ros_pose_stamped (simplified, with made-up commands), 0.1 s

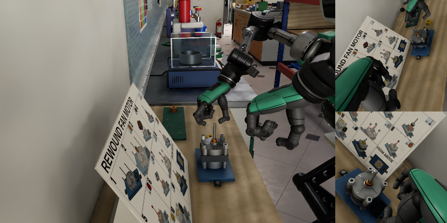R 463 -60 966, -2 15 -99, 95 32 3, 26, tips 16 19 106, 16 75 107, 6 43 74, -10 40 66, -21 39 60. L 402 285 1090, 1 -1 -100, -71 71 -2, 8, tips 18 -30 106, 18 -64 108, 6 -43 74, -10 -40 66, -21 -39 59. Base. Camera 573 762 1363, 3 -92 -39, -100 -2 -3
right_pose: {position: {x: 0.4631, y: -0.0598, z: 0.9656}, orientation: {x: -0.579, y: -0.812, z: -0.055, w: 0.054}}
right_gripper: {position: 0.0255}
right_thumb: {thumb_x: 0.0163, thumb_y: 0.0187, thumb_z: 0.1065}
right_index: {index_x: 0.0164, index_y: 0.0751, index_z: 0.1072}
right_middle: {middle_x: 0.0065, middle_y: 0.0434, middle_z: 0.0743}
right_ring: {ring_x: -0.0098, ring_y: 0.0400, ring_z: 0.0658}
right_little: {little_x: -0.0214, little_y: 0.0386, little_z: 0.0599}
left_pose: {position: {x: 0.4019, y: 0.2848, z: 1.0903}, orientation: {x: -0.382, y: 0.924, z: -0.007, w: 0.005}}
left_gripper: {position: 0.0083}
left_thumb: {thumb_x: 0.0180, thumb_y: -0.0303, thumb_z: 0.1061}
left_index: {index_x: 0.0175, index_y: -0.0640, index_z: 0.1081}
left_middle: {middle_x: 0.0064, middle_y: -0.0433, middle_z: 0.0737}
left_ring: {ring_x: -0.0098, ring_y: -0.0401, ring_z: 0.0659}
left_little: {little_x: -0.0210, little_y: -0.0390, little_z: 0.0594}
base: {forward: 0.0000, left: 0.0000, turn_left: 0.000}

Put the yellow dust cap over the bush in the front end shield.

right_pose: {position: {x: 0.4605, y: -0.1000, z: 0.9354}, orientation: {x: -0.593, y: -0.799, z: -0.067, w: 0.079}}
right_thumb: {thumb_x: 0.0158, thumb_y: 0.0188, thumb_z: 0.1063}
right_index: {index_x: 0.0160, index_y: 0.0753, index_z: 0.1070}
right_middle: {middle_x: 0.0065, middle_y: 0.0434, middle_z: 0.0744}
right_ring: {ring_x: -0.0098, ring_y: 0.0404, ring_z: 0.0656}
right_little: {little_x: -0.0212, little_y: 0.0386, little_z: 0.0600}
left_pose: {position: {x: 0.4016, y: 0.2850, z: 1.0905}, orientation: {x: -0.382, y: 0.924, z: -0.007, w: 0.005}}
left_gripper: {position: 0.0087}
left_thumb: {thumb_x: 0.0184, thumb_y: -0.0305, thumb_z: 0.1060}
left_index: {index_x: 0.0174, index_y: -0.0644, index_z: 0.1080}
left_middle: {middle_x: 0.0064, middle_y: -0.0434, middle_z: 0.0736}
left_ring: {ring_x: -0.0099, ring_y: -0.0401, ring_z: 0.0658}
left_little: {little_x: -0.0211, little_y: -0.0391, little_z: 0.0586}
